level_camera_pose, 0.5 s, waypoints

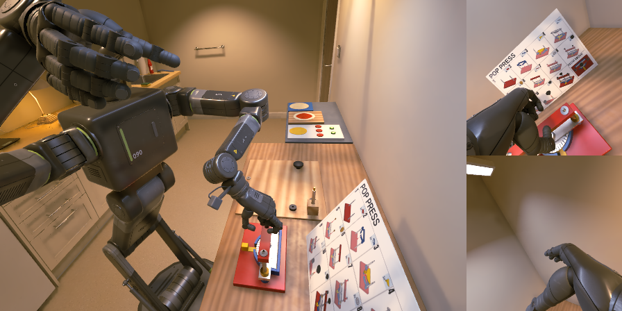R -84 32 260, 91 39 -11, -4 -18 -98, 96, tips 15 -12 123, 21 106 124, 4 106 125, -13 107 122, -28 104 102. L 28 541 488, 0 100 0, -96 0 29, 19, tips 17 -23 106, 17 -70 108, 6 -44 74, -10 -40 66, -22 -39 59. Base. Camera 716, -5 50 86, 100 10 0
R479508315591539489496482402096t500500500i500500500m500500500r500500500l500500500 L507635372500600500404500529019t500500500i500500500m500500500r500500500l500500500 B500500500

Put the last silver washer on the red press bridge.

L505639422500600500428500569019
